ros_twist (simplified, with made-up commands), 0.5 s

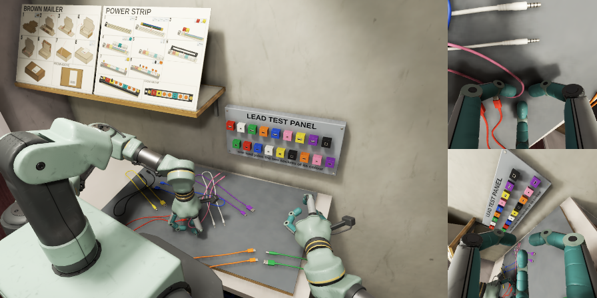R 536 -168 185, 84 53 -12, -10 -7 -99, 24, tips 0 -20 132, 17 10 132, -17 10 132. L 409 165 14, 0 0 -100, -26 -97 0, 23, tips 0 20 132, 17 -10 132, -17 -10 132. Base. Camera -73 -357 799, 66 50 -56, 57 -82 -6

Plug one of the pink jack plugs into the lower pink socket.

right_twist: {linear: {x: 0.000, y: 0.000, z: 0.000}, angular: {x: 0.00, y: 0.00, z: 0.00}}
right_gripper: {position: 0.024}
right_thumb: {thumb_x: 0.000, thumb_y: 0.000, thumb_z: 0.000}
right_index: {index_x: 0.000, index_y: 0.000, index_z: 0.000}
right_middle: {middle_x: 0.000, middle_y: 0.000, middle_z: 0.000}
left_twist: {linear: {x: 0.000, y: 0.000, z: 0.000}, angular: {x: 0.00, y: 0.00, z: 0.00}}
left_gripper: {position: 0.014}
left_thumb: {thumb_x: 0.000, thumb_y: -0.011, thumb_z: -0.001}
left_index: {index_x: -0.009, index_y: 0.006, index_z: -0.001}
left_middle: {middle_x: 0.008, middle_y: 0.004, middle_z: -0.001}
cmd_vel: {linear: {x: 0.000, y: 0.000}, angular: {z: 0.000}}
